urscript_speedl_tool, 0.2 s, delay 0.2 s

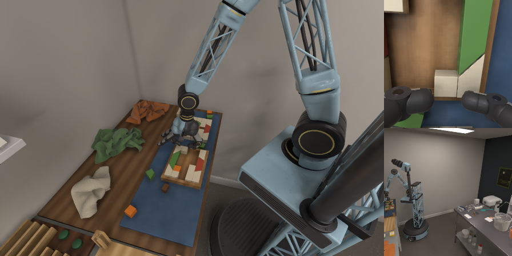R -17 628 593, -5 100 2, -97 -5 24, 30, tips 0 -28 158, 30 116 164, 0 25 161, -30 120 161. Camera 687, 2 65 76, 100 -3 0

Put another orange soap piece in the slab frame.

speedl(in_tool([-0.257, -0.054, -0.014, 0.01, 0.01, -0.07]), a=5)
rq_move(205)
set_thumb([0.000, 0.000, 0.000])
set_index([0.000, 0.000, 0.000])
set_middle([0.000, -0.001, -0.005])
set_ring([0.000, 0.000, 0.000])
